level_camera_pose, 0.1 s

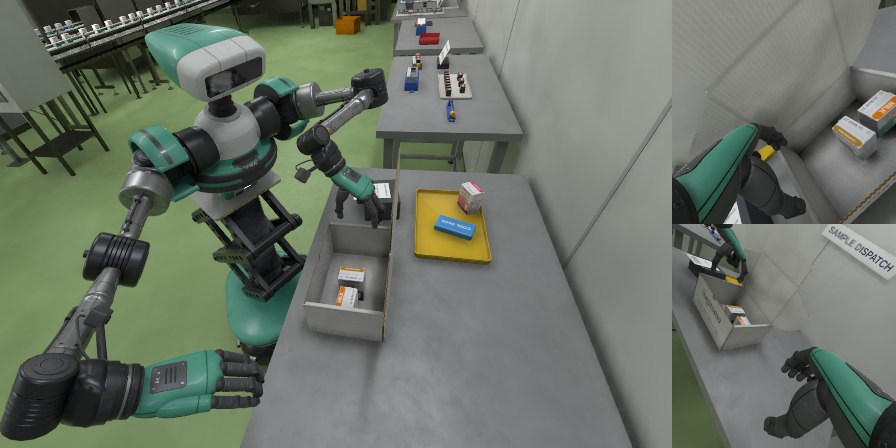R -205 496 180, 19 98 8, 93 -21 31, 68, tips 15 5 125, 21 88 125, 4 88 125, -12 89 122, -27 89 109. L 13 532 589, 0 100 -1, -93 1 38, 79, tips 15 1 124, 24 -94 126, 7 -94 126, -10 -41 66, -21 -39 60. Base. Camera 684, -5 68 73, 100 8 0
R449624295519598508593479531068t500500500i500500500m500500500r500500500l500500500 L503633397500600499407501538079t500500500i500500500m500500500r500500500l500500500 B500500500

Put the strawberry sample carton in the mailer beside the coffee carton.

L506629411500600500411500545079
